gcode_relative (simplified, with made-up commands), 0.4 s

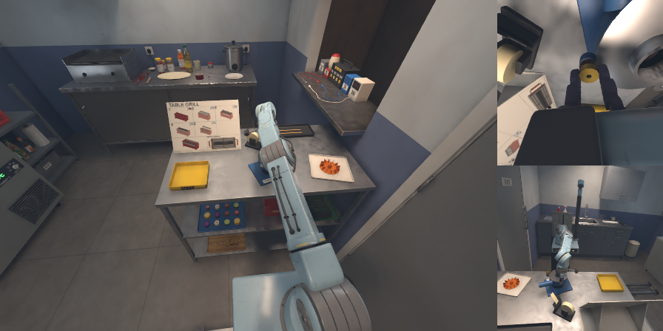R 791 21 986, 4 0 -100, -96 -28 -4, 24. Base. Head -6 44. Camera 21 176 1581, 71 -7 -70, -10 -100 0

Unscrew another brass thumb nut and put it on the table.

G91 G1 X-6.7 Y6.8 Z0.0 A-1.1 B1.9 C43.4 S18.3
